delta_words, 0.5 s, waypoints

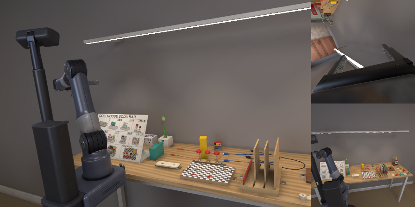R -379 116 1561, 98 7 20, -21 11 97, 110. Base. Camera 618, -2 18 98, 100 10 0

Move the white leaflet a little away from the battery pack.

R right 0 tipaway 0 B509564509
